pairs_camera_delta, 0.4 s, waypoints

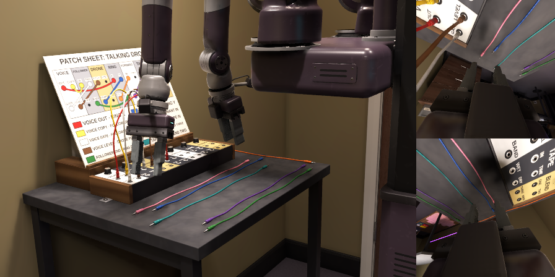R 70 -3 1341, 24 89 40, -57 -20 79, 40. L -135 69 1070, -8 99 -6, 97 7 -25, 40. Base. Camera 409, -3 -97 -24

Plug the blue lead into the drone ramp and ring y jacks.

R: position x=+77 y=+21 z=+83 rotation rx=+13.3 ry=-13.7 rz=-19.6 | L: position x=+23 y=+41 z=+8 rotation rx=-17.2 ry=+17.8 rz=+10.7 | base forward=+0 left=+0 turn_left=+0.0
